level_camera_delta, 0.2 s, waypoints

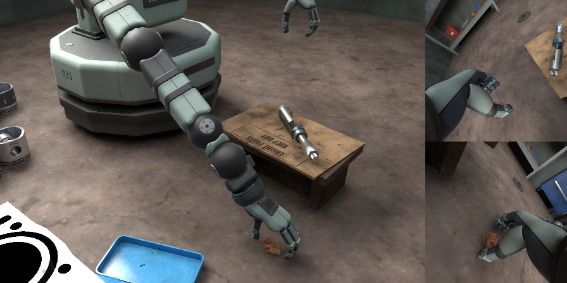R 125 608 595, 3 100 0, 86 -2 -51, 64, tips 12 1 105, 18 78 105, 4 77 105, -11 78 102. L 228 317 1080, -8 99 -6, -90 -5 43, 47, tips 13 -9 104, 17 -69 105, 3 -69 105, -10 -69 103. Camera 624, 0 53 85, 100 0 0

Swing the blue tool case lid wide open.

R500501501500500500490t500505500i500491501m500493500r500492500 L500500500500500500499t500500500i500500500m500499500r500500500
